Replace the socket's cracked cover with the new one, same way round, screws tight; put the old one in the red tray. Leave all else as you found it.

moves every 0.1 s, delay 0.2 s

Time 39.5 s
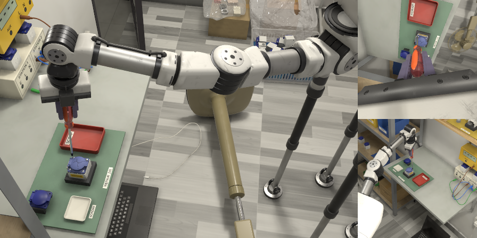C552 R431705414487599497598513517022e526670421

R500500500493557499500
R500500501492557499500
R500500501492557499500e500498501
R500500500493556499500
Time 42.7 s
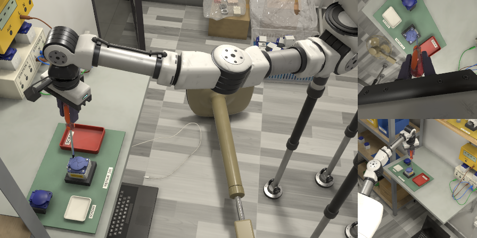C552 R432707414488599497407490536022e527670420

R498508500508442500500
R498508500508442500500e501502500
R499508500508442501500e500501497
R499508499508442501500e500502497
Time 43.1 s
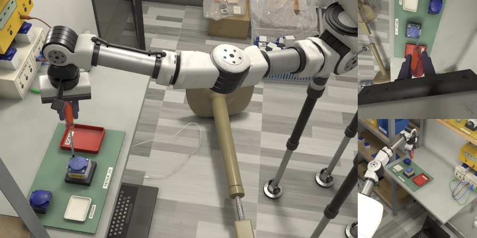C552 R432707414488599496407488467022e526670421

R498508499509442500500e500504500
R498508499509442500500e499503500
R498508500508442500500e501503500
R499508500508442501500e499504497
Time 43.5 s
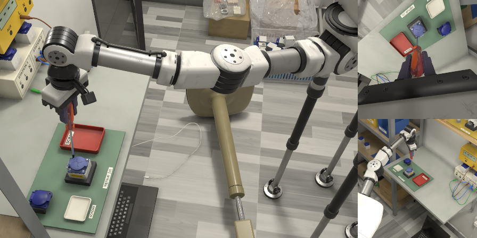C552 R431707414488599497460492409022e527670420

R498508500509441501500e500504498
R498508500509442501500e500504498
R498508500509442501500e499503498
R498508500508442501500e501503497
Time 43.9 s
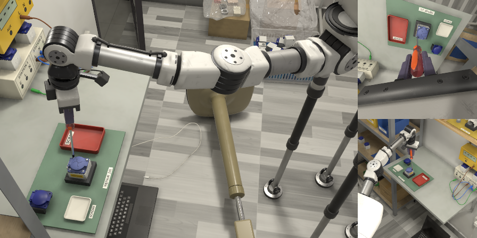C552 R432707414487599496539502408022e527670420

R498508500509442501500
R498508500509442501500
R498508500509442501500
R498508500508442501500
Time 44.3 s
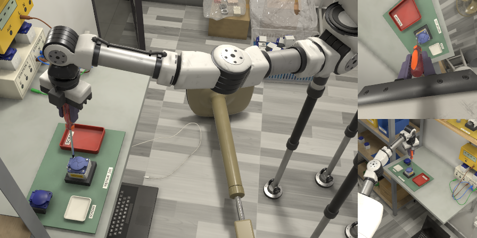C552 R432707414488599496593510465022e527670420

R498508500508442501500e502502498
R498508500508442502500e500501496
R498508499508445502500e500502496
R497508499505464501500
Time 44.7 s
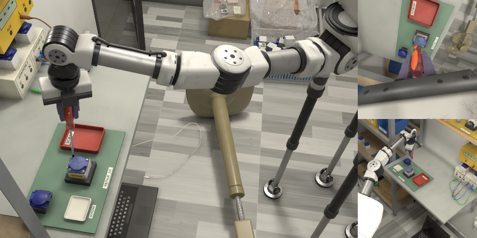C552 R432707414488599496584513553022e527670420

hold
R497508500501496500500
hold
hold
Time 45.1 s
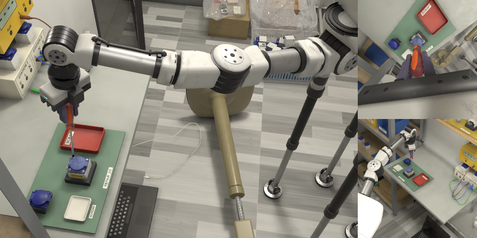C552 R432707414488599496564511576022e527670421

R498504500
R499500500
R499497500
R500495500500504501500
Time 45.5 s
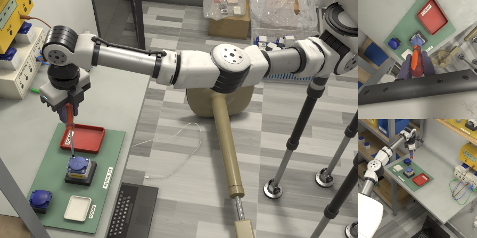C552 R432707414488599496563510577022e526670421

R500495500497523500500
R500498499494543500500
R499500501493554499500
R499501500493556499500
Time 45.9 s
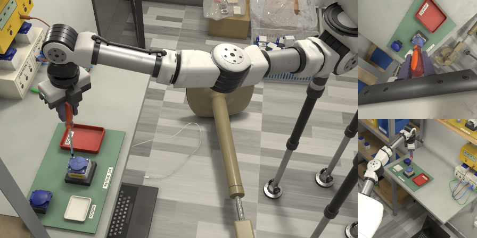C552 R432705414488599496583512554022e527669421

R499500501492556499500e499497502
R500500500492556499500
R500499500492556499500
R500500500493557499500
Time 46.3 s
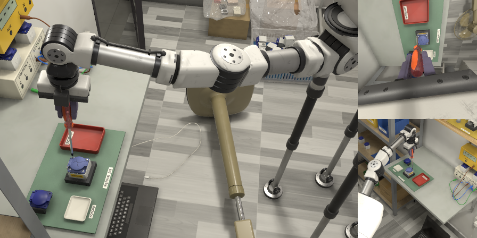C552 R431705414487599496597512477022e526669421

R500500500493557499500
R500500501492557499500
R500500501492556499500e500497502
R500499501492556499500
